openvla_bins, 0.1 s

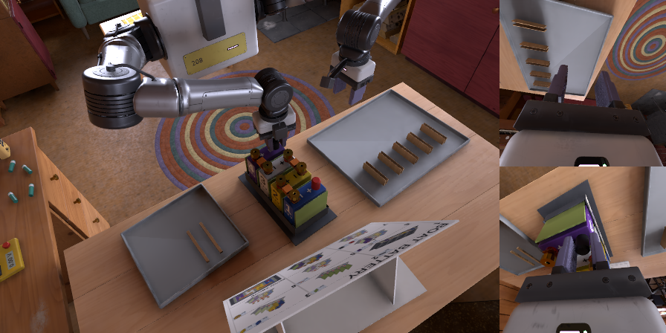R 67 -66 876, 10 60 79, 94 -32 13, 25. L 254 -192 863, 10 61 79, -56 -62 55, 47. Base. Camera 799, -10 -61 -79

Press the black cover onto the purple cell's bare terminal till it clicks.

128 128 128 128 128 128 83 128 128 128 128 128 128 127 128 128 128
